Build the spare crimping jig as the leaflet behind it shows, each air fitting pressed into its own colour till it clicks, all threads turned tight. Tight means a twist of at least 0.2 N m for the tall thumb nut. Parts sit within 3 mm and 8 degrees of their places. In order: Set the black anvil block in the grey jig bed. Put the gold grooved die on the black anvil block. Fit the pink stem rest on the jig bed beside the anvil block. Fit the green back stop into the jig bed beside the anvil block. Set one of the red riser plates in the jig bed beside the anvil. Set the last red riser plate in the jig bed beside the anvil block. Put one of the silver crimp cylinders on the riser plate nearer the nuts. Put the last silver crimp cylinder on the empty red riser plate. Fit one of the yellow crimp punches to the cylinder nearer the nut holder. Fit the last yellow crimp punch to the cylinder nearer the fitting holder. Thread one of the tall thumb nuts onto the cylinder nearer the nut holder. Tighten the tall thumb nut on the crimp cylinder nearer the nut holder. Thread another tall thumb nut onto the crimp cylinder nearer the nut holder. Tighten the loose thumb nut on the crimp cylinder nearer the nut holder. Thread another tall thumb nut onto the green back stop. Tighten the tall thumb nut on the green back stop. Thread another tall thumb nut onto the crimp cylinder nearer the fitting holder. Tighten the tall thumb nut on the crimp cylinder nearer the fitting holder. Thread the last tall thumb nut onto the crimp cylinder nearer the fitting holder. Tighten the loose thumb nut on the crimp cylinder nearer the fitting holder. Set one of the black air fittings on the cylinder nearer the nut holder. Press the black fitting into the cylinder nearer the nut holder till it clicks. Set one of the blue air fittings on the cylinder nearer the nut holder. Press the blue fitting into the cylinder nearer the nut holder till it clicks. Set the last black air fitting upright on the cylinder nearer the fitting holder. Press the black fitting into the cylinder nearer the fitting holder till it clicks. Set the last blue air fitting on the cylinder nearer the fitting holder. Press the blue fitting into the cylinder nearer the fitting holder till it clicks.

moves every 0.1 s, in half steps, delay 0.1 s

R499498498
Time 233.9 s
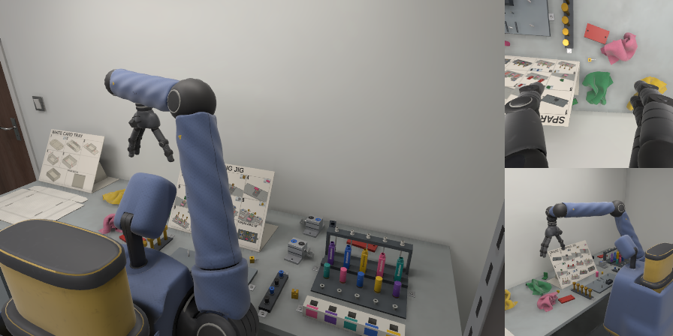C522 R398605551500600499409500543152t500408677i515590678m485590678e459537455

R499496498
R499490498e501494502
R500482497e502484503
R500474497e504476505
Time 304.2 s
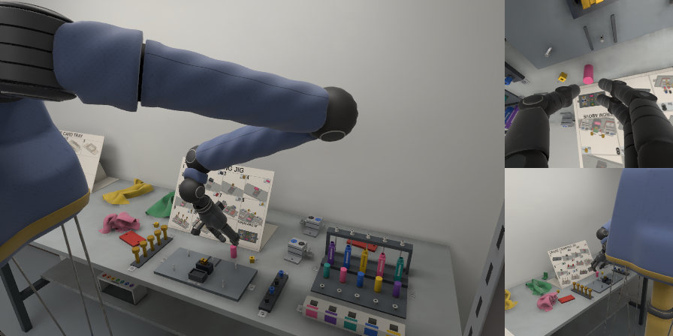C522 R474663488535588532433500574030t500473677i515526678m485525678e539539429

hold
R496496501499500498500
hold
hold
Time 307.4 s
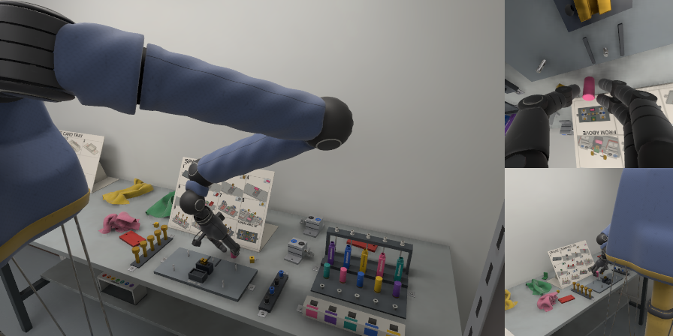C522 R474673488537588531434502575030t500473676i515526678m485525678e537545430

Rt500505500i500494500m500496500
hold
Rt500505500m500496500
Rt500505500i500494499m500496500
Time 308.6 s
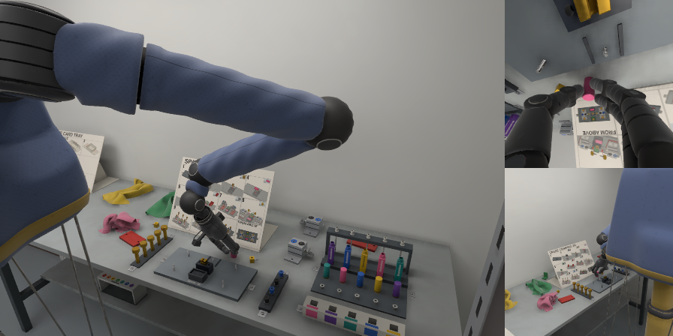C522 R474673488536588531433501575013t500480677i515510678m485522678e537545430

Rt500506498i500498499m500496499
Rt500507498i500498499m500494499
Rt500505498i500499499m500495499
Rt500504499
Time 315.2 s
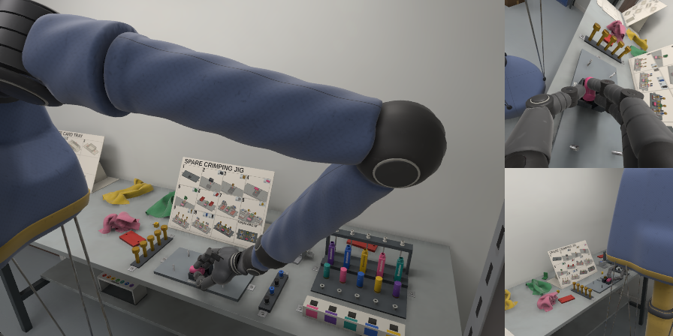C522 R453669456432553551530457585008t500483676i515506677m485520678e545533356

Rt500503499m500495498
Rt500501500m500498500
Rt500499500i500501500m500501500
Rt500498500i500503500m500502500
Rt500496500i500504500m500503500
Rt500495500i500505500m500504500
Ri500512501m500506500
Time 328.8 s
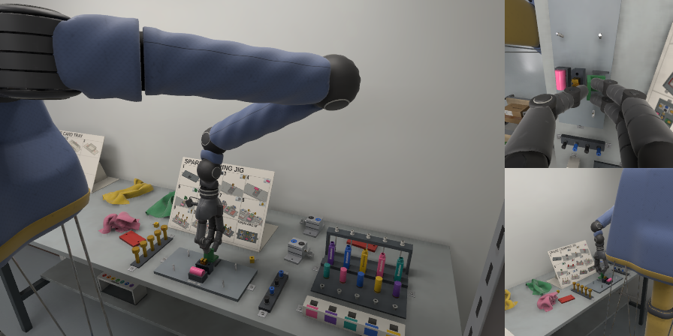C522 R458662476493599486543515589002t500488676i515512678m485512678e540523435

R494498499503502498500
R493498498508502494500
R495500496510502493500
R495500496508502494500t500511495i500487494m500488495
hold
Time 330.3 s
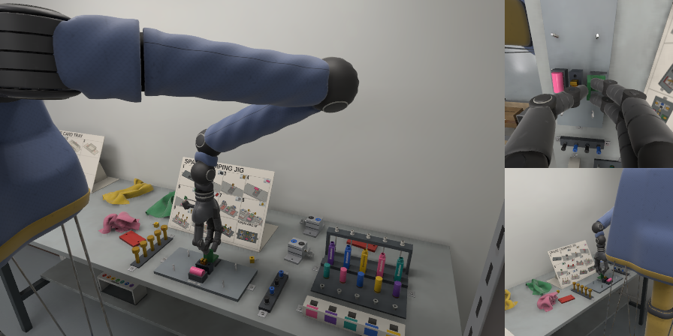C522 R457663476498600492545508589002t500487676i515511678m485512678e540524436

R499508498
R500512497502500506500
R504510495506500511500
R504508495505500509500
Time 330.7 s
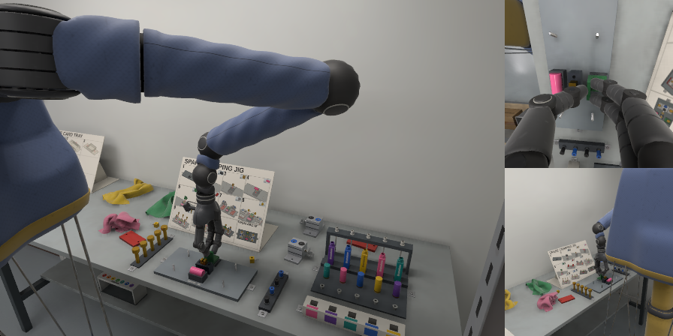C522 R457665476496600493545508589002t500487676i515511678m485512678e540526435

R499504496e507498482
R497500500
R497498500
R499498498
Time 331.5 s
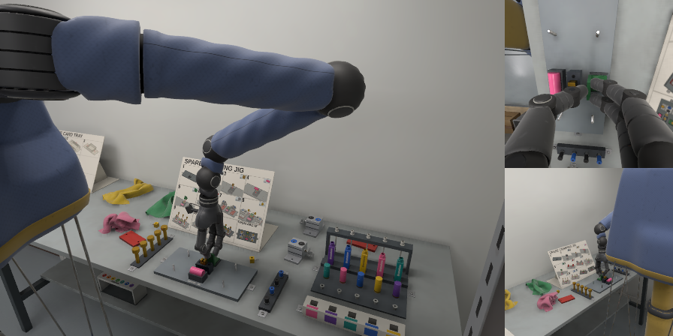C522 R458666476495600494544508589002t500487676i515511678m485512678e542526431

R493502500495500494500
R493502500496500495500
hold
hold
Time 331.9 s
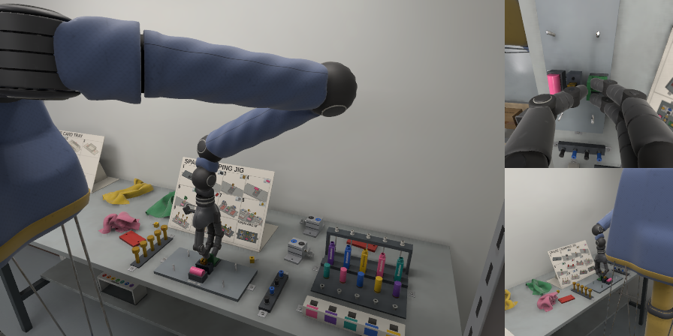C522 R457667476498600492545508589002t500487676i515511678m485511678e539527437

hold
hold
hold
Rt500506498i500494498m500494498
R497498500t500501500i500499500m500499500
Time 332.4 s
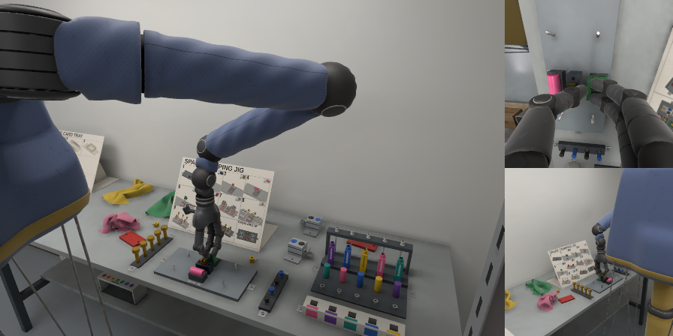C522 R457667476498600492545508589002t500487676i515511678m485511678e539527437

Rt500498500i500502500m500502500
R497498500t500497500i500503500m500503500
hold
R497498500m500502500
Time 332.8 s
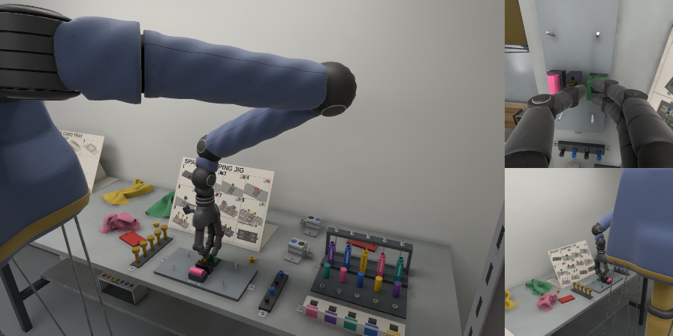C522 R457667476498600492545508589006t500485676i515513678m485514678e539527437

Rt500498500i500501500
R497496500
R497488500t500497500
R497480500
R497474500
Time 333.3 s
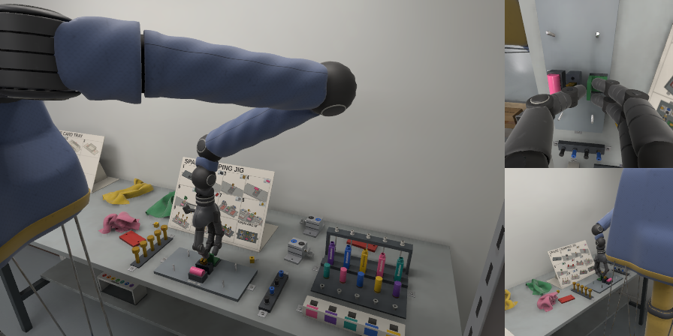C522 R457666476498600492545508589009t500483676i515515678m485515678e539526437

R497472500t500501501i500502500m500501500
R499480498
Rt500501501
hold
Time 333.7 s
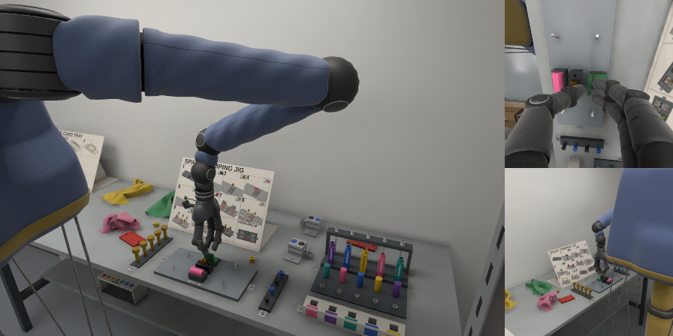C522 R457662476498600492545508589011t500483677i515516678m485516678e540524436

Rt500499500
Ri500501500m500501500
Rt500489503i500511503m500511503
Rt500465508i500534507m500535507
Rt500442504i500558503m500553504
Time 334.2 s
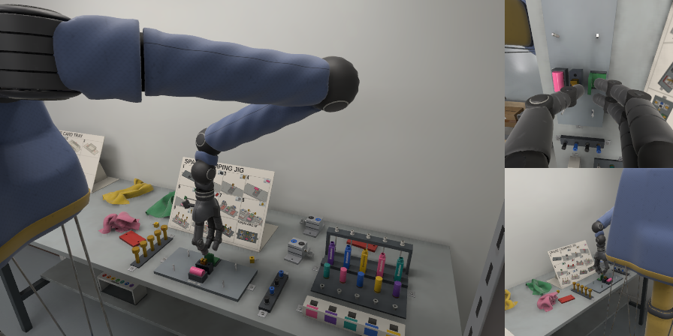C522 R457662476498600492545508589021t500477678i515521680m485521680e540524436

Rt500438497i500562497m500562497
Rt500456492i500545493m500545493
hold
Rt500492497
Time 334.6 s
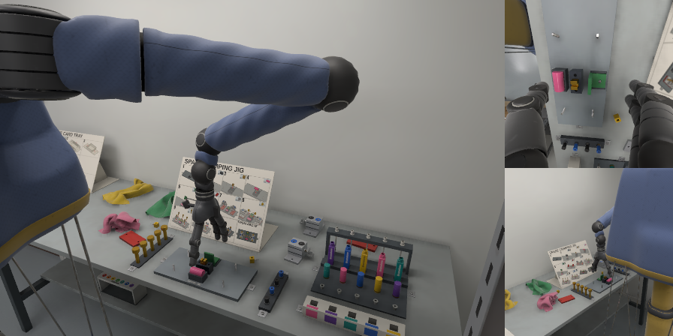C522 R457662476498600492545508589151t500412678i515586680m485585680e540524436

hold
R497494500t500503500i500497500m500497500
R496482501502498499500t500512500i500488500m500488500
R496470501502494499500e503476500
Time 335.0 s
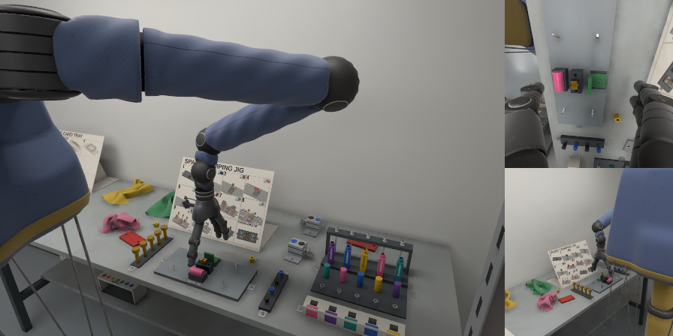C522 R457661476498600492545508589152t500410677i515588678m485588678e540524436

R490462503500486500500t500510499i500490499m500490499e499474508
R480458507500478500500t500508499i500490499m500490499
R468456514500470500500t500507500i500489500m500489500
R457454520502460499500t500506500i500488500m500488500
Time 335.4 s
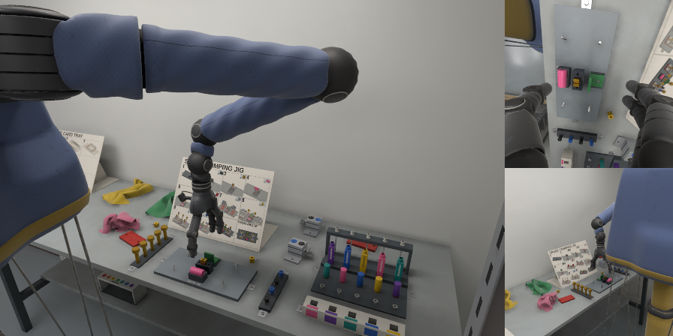C522 R455654477499600493533507594126t500424677i515573678m485572678e540519438

R444464528500450497500t500506500i500488500m500488500
R432476532499442498500t500507500i500488500m500488500e460484589
R424482539500436500500t500508500i500488500m500488500
R425486540502434499500t500508500i500488500m500488500
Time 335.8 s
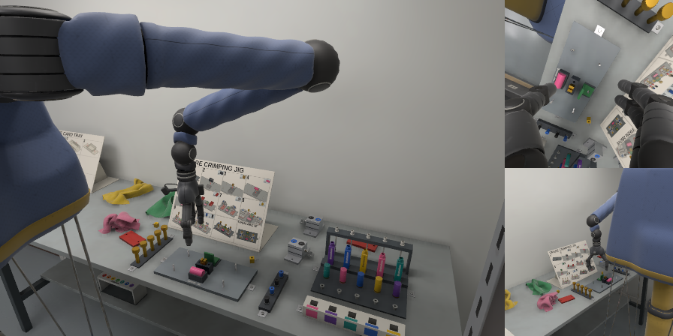C522 R443647484502600493496507600104t500432677i515559678m485558678e533516454

R425494537503434500500t500509500i500488498m500488497
R425498537501432502500t500509500i500488493m500488492e445502575
R427502536501432502500t500510500i500489489m500490489e442502572
R427504536501432502500t500510500i500494493m500495493e443504567
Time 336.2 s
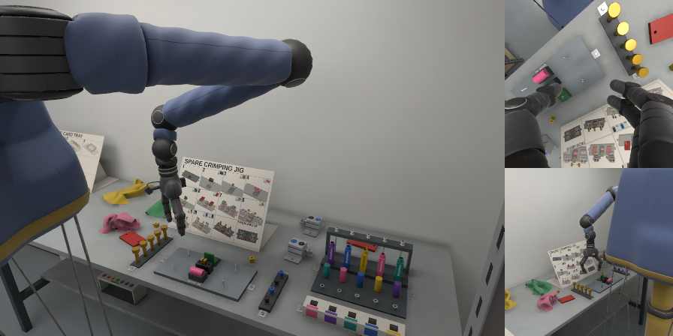C522 R428646492504600496449505586079t500442677i515543674m485543673e521515472

R427508536501432502500t500510498i500497495m500498496e445508560
R430508536501432502500t500512491i500500498e444508556
R431510535501432502500t500508495i500498499m500498499e443510551
R431514535501432502500t500510501i500493498m500493498e448510547
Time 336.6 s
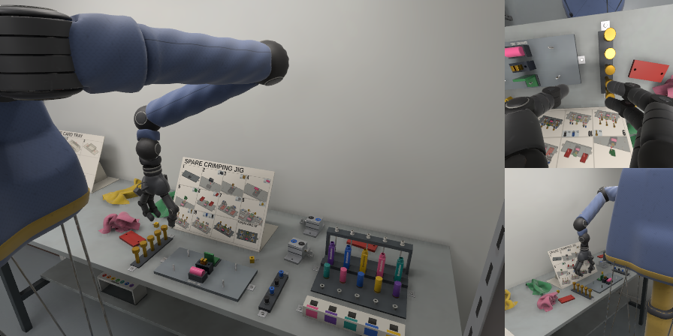C522 R414649500504600499414504551060t500456672i515539667m485539667e507516487

R428516535501430502500t500501497i500501500m500500499e445508547
R430518536501430502500t500505496i500498499m500498499
R430520536501430502500t500511492i500494498m500494498
R431524535500432503500t500499496i500502500m500502500
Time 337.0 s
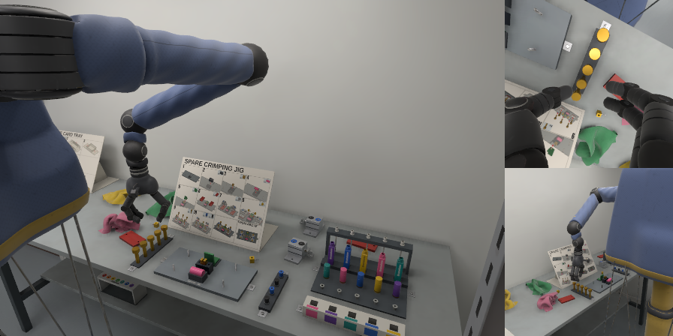C522 R399653508503600500400503502052t500462669i515536666m485536666e494518498

R431528535500434503500m500504501e442512537
R433534534500436500500
R436538532500440500500
R441540528501442502500
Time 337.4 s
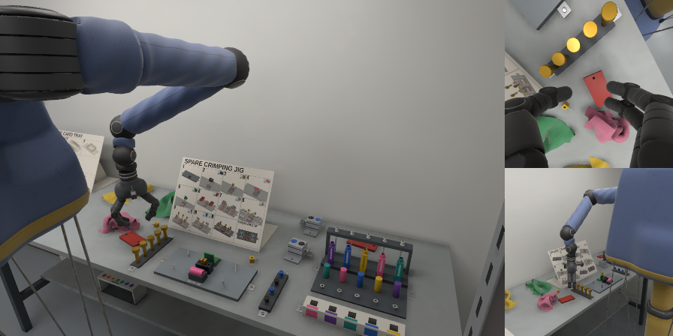C522 R385660515502600500410502456055t500460666i515538666m485538667e480521507

R456540521501452502500
R469540516500462500500
R480536510500472500500e475516510
R483534508501480502500e479516506
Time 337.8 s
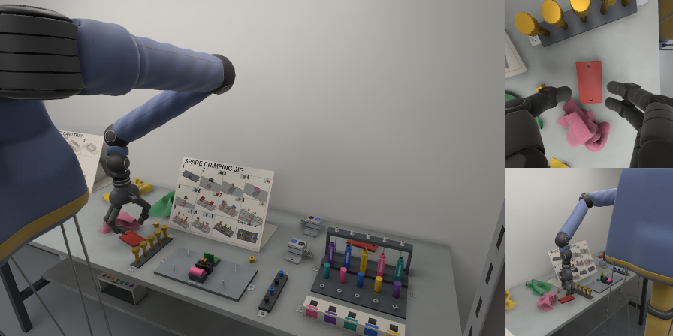C522 R377669520501600500430501429056t500460666i515538666m485539667e469525512

R491530505501486502500
R493524500500490500500
R497512500
hold
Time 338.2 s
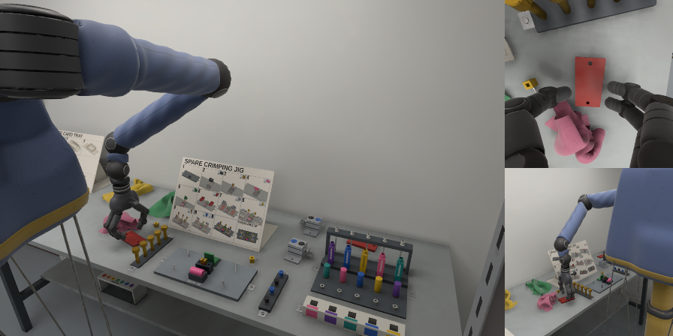C522 R375675521500600500437500422056t500460666i515538666m485539667e465529513

R499498498
hold
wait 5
R502506496
R505516494
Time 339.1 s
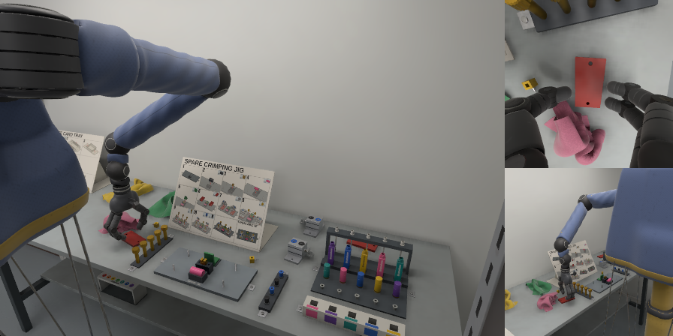C522 R376675521500600500437500423056t500460666i515538666m485539667e465529513

R504522495
R498522497
R496520498
R497516500
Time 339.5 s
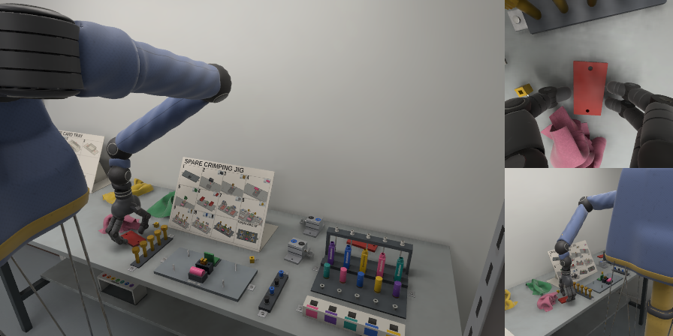C522 R377680520500600500437500422056t500460666i515538666m485539667e465532512

hold
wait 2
Rt500502498i500496494m500496494
Rt500505493m500495493
Ri500496494m500495494
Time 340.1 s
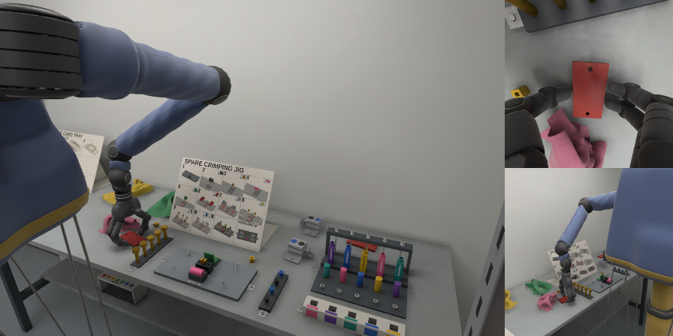C522 R377681520500600500437500422053t500461665i515536664m485537664e465534512

Rt500502497i500496498m500495498
Rt500496504i500496499m500496500
Rt500496505i500495500m500499500
Rt500498503i500499500
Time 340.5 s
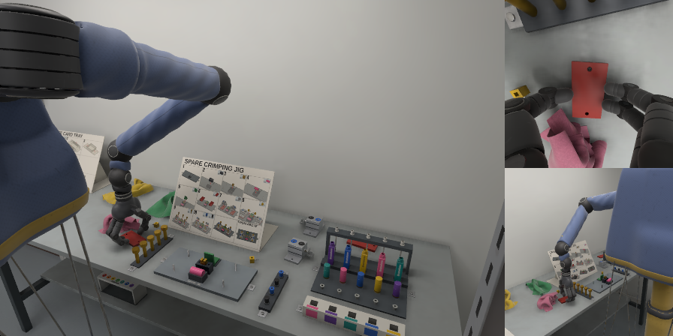C522 R377681520500600500437500423047t500462662i515532660m485532660e465534512

Rt500505498i500499499m500498499
R497500500
Rt500506495i500498499m500496499
Rt500504497
Ri500497500
hold
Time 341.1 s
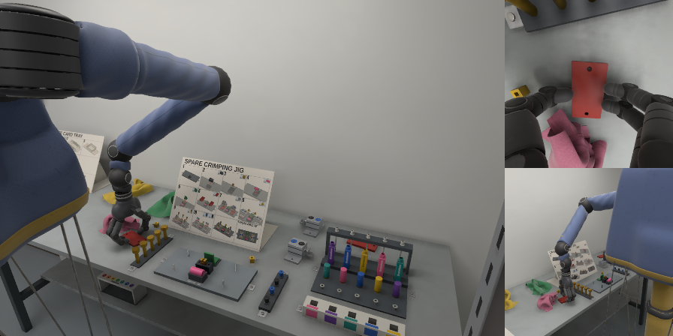C522 R376681520500600500437500423046t500463660i515531660m485531660e465534512

R499496498t500505498
R499478498500502500500
R499454498500508500500t500506498i500496499m500495499
R505426494500520500500e524454499
R516408485502530499500t500507497i500495498m500494498e536442495
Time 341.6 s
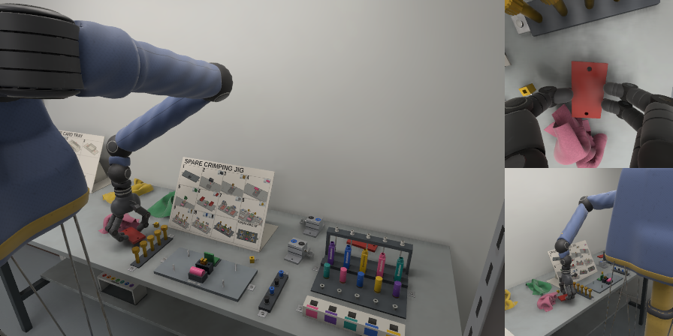C522 R377675520500600500434500425046t500463660i515532660m485532660e466532512

R534404472502540499500e551444484
R553414457500548497500e565454473
R576434441500556497500t500509497i500493498m500493498e579464459
R590458430500558497500e588478447
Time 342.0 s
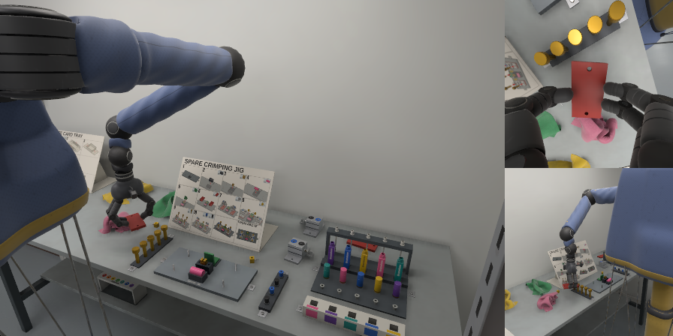C522 R386657513501600501414502449046t500463660i515532660m485532660e477520509

R599480426499562496500t500510496m500492497e592490439
R601498422499564496500e592504432
R601512422499562496500t500511495i500492497m500491496e591512425
R597520423499560496500
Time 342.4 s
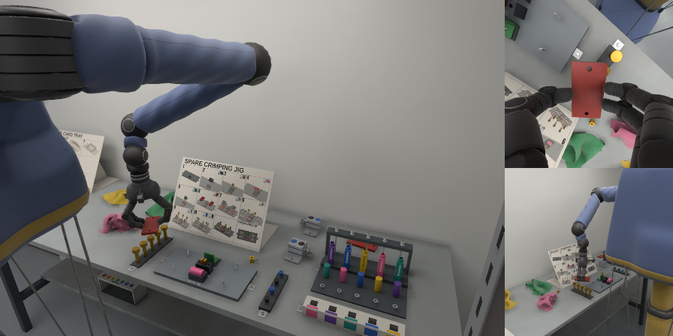C522 R407654497504600501400504492045t500464660i515532661m485531661e495517497

R595528427498556494500t500512495i500491497m500490496
R589538432498550494500e575530417
R570542444498540497500e561528425
R551544458499530498500e546526439
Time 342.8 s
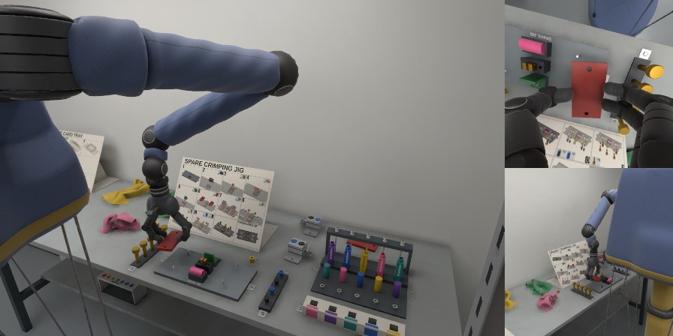C522 R427661483507600498405508530045t500464660i515531661m485531661e513522480

R529540478499518498500
R510536490499510498500
R499518498
hold
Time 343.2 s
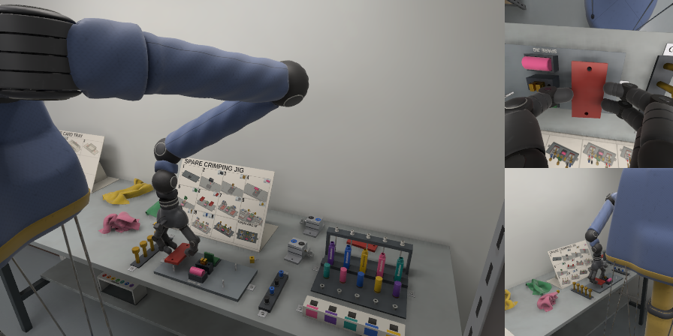C522 R432670478507600496409508542045t500464660i515531661m485531661e518528472

R497496500502500499500
hold
hold
hold
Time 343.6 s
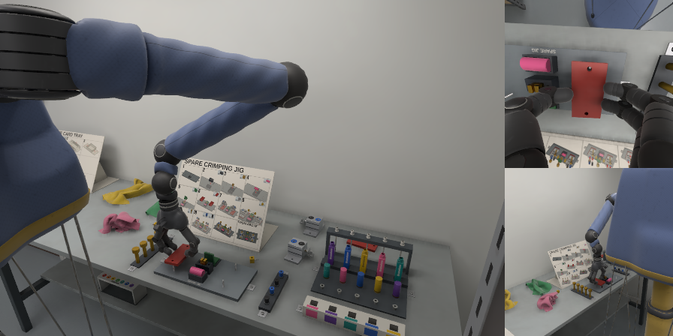C522 R432670478508600496410508542045t500464660i515531661m485531661e518529472

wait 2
R497498500498500501500
hold
R497500500
R497502500
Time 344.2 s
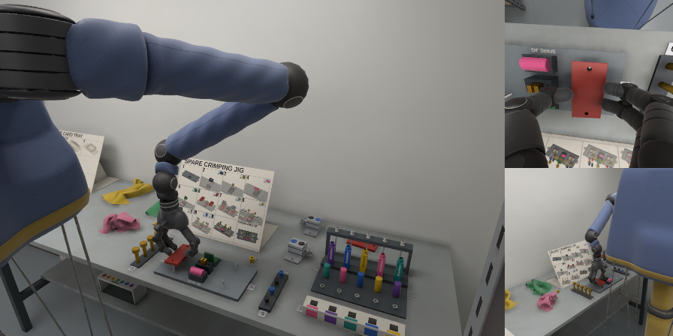C522 R432670479507600496410508542045t500464660i515531661m485531661e519529472

R497504500
R497506500
R497510500
R497514500
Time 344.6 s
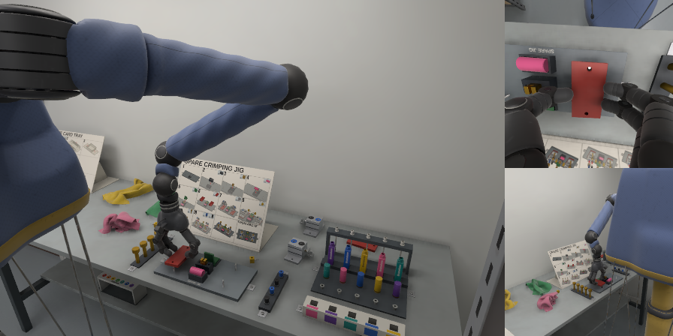C522 R432672479507600495409508542045t500464660i515531661m485531661e518530472

R497516500
R499516498e509528478
R499512498e512534470
R499510498e512532470
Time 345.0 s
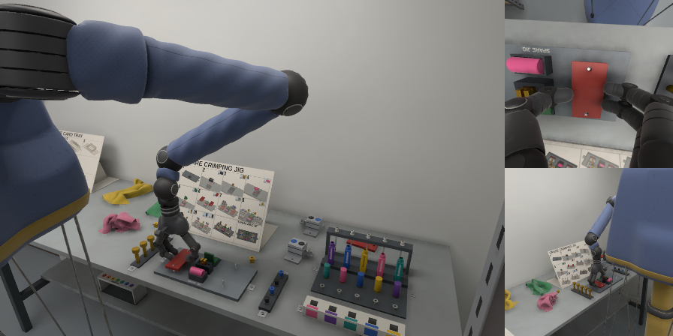C522 R432676479507600495410508542045t500464660i515531661m485531660e518534470

R499506498
R497504500
hold
hold
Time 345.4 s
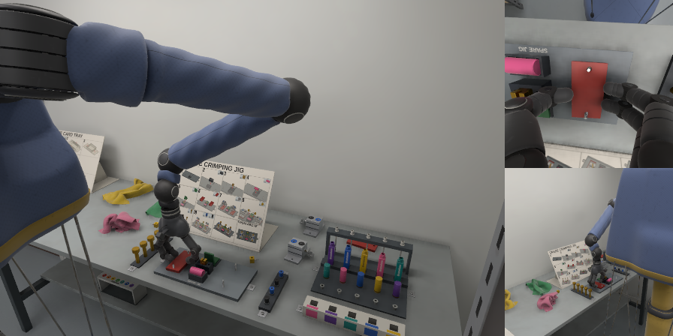C522 R432677479507600496410508542045t500464660i515531661m485531660e519539467

hold
R498498497t500506497i500495498m500495498
Rt500499500i500499500m500499500
Rt500499501i500502500m500502500
Rt500497505i500503500m500503500
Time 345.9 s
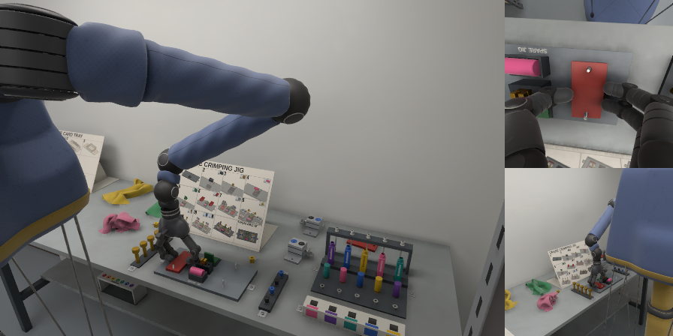C522 R432678479507600496409508542046t500463660i515531661m485531660e519539467

Rt500496507i500505502m500505502
Rt500495508i500507507m500507507
Rt500493505i500506506m500505506
Rt500496501i500503504m500503504
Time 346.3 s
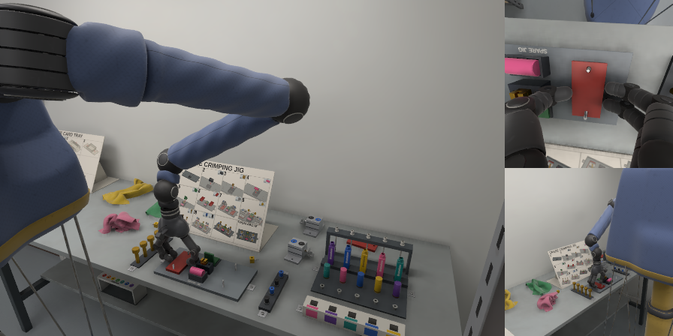C522 R432677479507600496409508542053t500461667i515536663m485536663e519539468

Rt500499497
Rt500499496
hold
R497498500t500501498
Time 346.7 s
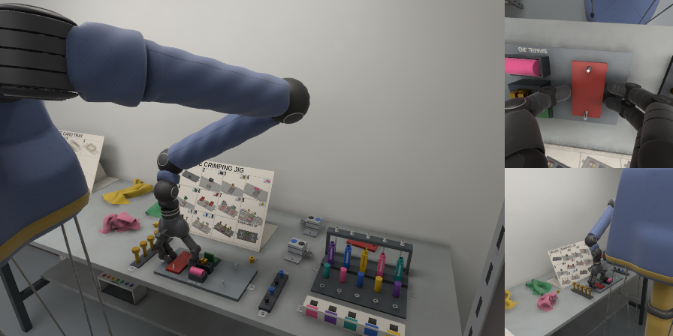C522 R432677479507600496409508542058t500458666i515539667m485539667e519539467

Rt500501500
hold
R497496500t500501501
hold
R499484498
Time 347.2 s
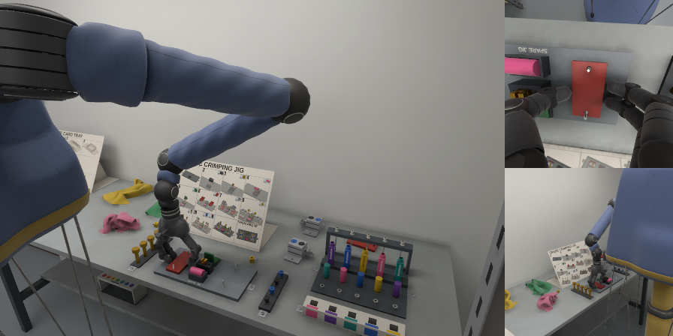C522 R432677479507600496409508542057t500459665i515539667m485539667e519539467

R499464498
R507440502500496500500
R522418503500488500500e529432482
R548410506500482500500e545416460
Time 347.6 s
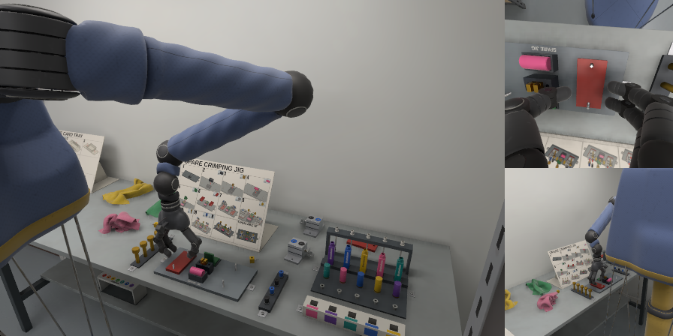C522 R434669479507600496409508540057t500460666i515539667m485539667e521534467

R577412511500478500500e564410428
R602424515498476501500e572418399
R618434515498474501500e569424384
R623448516500472500500e558436382
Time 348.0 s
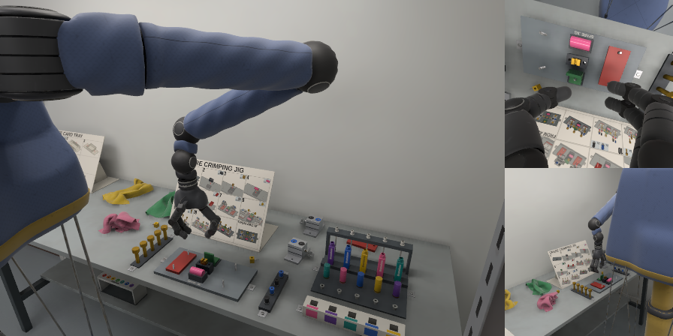C522 R451652482506600497403507524057t500460666i515539667m485539667e533516454

R623456519500472500500
R626466519500470500500
R629468520500470500500
R630474518500468500500e527472404
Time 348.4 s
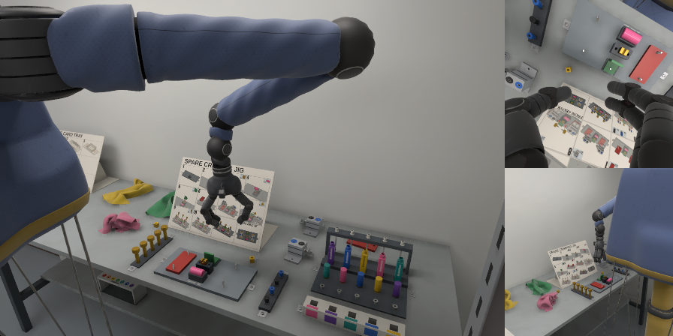C522 R478644486505600499400505503057t500460666i515539667m485539667e544505430

R629480517500468500500e519476417
R631482520502468499500e514482429
R629484520502468499500e512506430
R630488518500466500500e510520437
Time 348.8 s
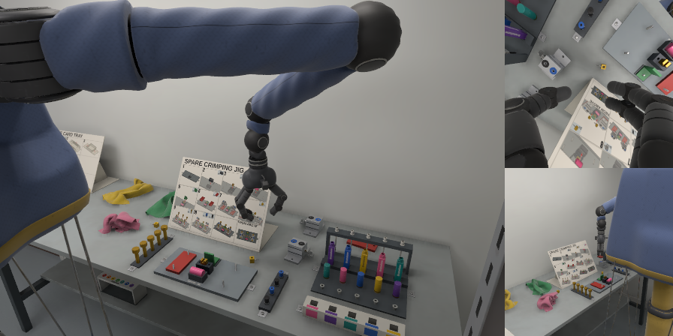C522 R506640490504600500402504480057t500460666i515539667m485539667e548499412

R631492516500468500500e506510455
R630498518500468500500e503496478
R629500520499468498500
R629502520500468497500
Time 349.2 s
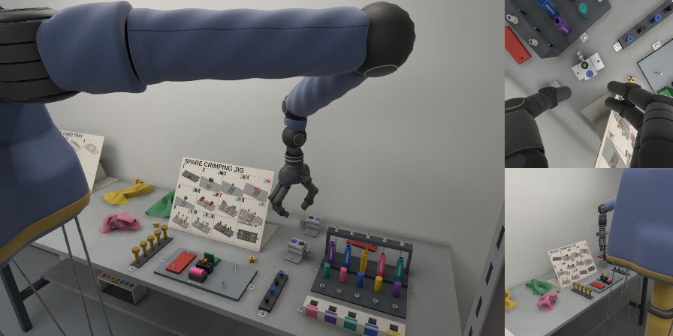C522 R534639495502600500410502457057t500460666i515539667m485539667e550500402

R629506520502468499500
R630512518500470500500e498504527
R627518518499470498500e495504546
R626526519500470497500
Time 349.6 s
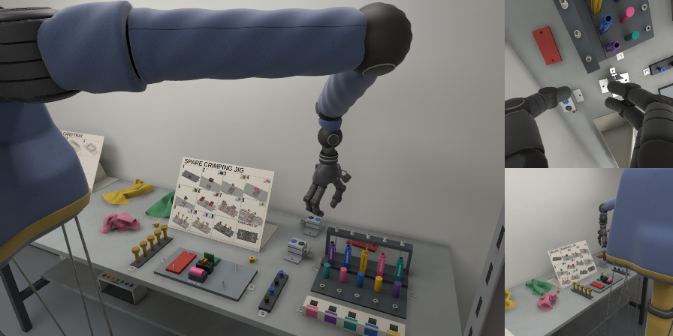C522 R562642499500600500422500438057t500460666i515539667m485539667e550501404

R621536520500472497500
R612548517499476498500
R596556517500478497500e483562573
R573566512500480497500e479572564
